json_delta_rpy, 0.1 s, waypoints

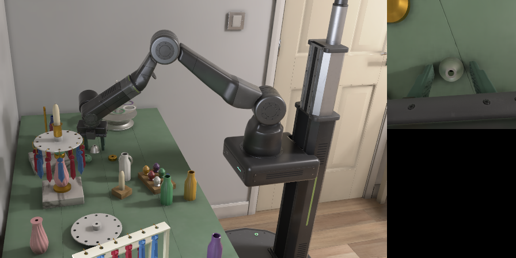R 670 -260 19, -8 -25 -97, -96 28 0, 56. Base. Camera 785 1353 867, -28 -86 -43, -96 29 6

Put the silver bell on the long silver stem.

{"arm": {"position": {"x": 0.2, "y": 0.1, "z": 0.5}, "grip": 0.14}, "base": {"forward": 0.5, "left": -0.1, "turn_left": 0.0}}
